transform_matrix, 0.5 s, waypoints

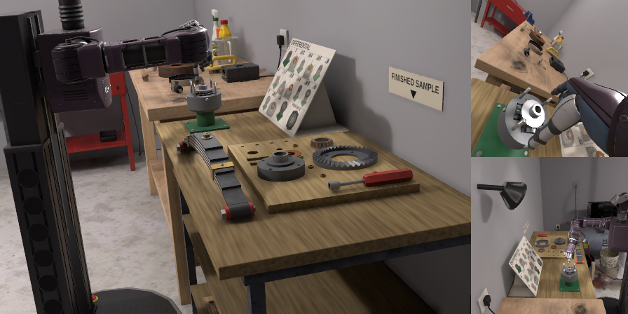R 390 273 193, 4 19 -98, 21 96 19, 60, tips 12 -10 103, 12 87 104, 6 37 62, -8 34 55, -18 33 50. Base. Camera 422 -1680 514, 3 95 -31, 100 -6 -7
matrix: -0.976 0.213 0.042 0.390 0.217 0.958 0.186 0.273 -0.001 0.191 -0.982 0.193; gripper: 0.060; thumb: 0.012 -0.010 0.103; index: 0.012 0.087 0.104; middle: 0.006 0.037 0.062; ring: -0.008 0.034 0.055; little: -0.018 0.033 0.050
base: 0.000 0.000 0.000

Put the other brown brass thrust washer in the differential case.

matrix: -0.918 0.393 0.054 0.424 0.397 0.905 0.154 0.198 0.011 0.163 -0.987 0.194; gripper: 0.029; thumb: 0.014 0.012 0.090; index: 0.014 0.065 0.091; little: -0.017 0.033 0.050
